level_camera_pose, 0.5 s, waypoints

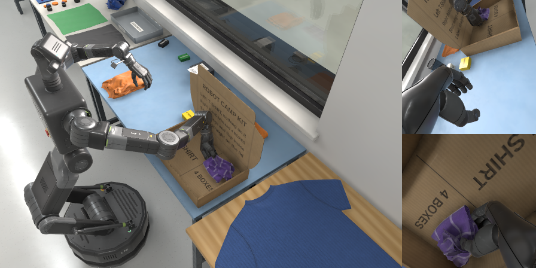R 70 1338 1058, 51 45 -73, -34 89 31, 22, tips 15 28 124, 21 65 125, 4 66 126, -13 65 121, -28 67 110. L -322 1214 1477, 0 100 0, -91 0 42, 43, tips 14 -18 125, 21 -76 125, 4 -76 125, -13 -77 122, -27 -79 109. Base. Camera 1385, 0 74 68, 100 -1 0
R517834514551545427466589531022t500500500i500500500m500500500r500500500l500500500 L419803619500600500409500542043t500500500i500500500m500500500r500500500l500500500 B500500500

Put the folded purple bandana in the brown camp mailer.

R514834518549551429468586541023i500501500r500501500l500501500 L419803619500600500409500542044m500499500
